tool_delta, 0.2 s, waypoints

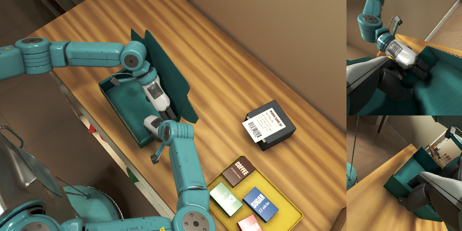R -75 1052 421, 0 100 0, -61 0 79, 4, tips 15 39 122, 20 58 124, 4 59 123. L -50 1000 482, 13 99 2, -60 6 80, 41, tips 15 -19 125, 21 -76 126, 4 -74 125. Base. Camera 1858, -1 90 43, 100 2 0

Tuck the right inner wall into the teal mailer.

R500501501500500500496t502521491i500485493m501495498 L501503507497501500502t500500500i500501500m500497502 B500500500
